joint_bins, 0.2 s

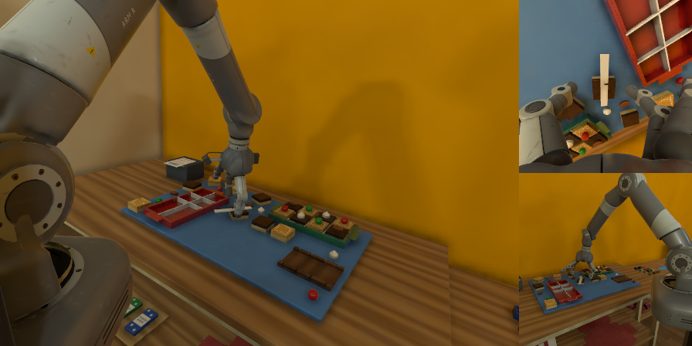R joints 20 36 -9 100 6 45 -68, 604 -243 79, 15 4 -99, 95 27 15, 85, tips 0 -62 176, 30 125 157, 0 46 178, -30 121 160. Torso joints 711. Base. Camera -200 -232 437, 94 -10 -32, -8 -99 9

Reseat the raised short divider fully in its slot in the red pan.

133 125 133 133 135 122 123 110 128 133 128 128 128 128 128 122 128 128 128 128 128 128 128 128
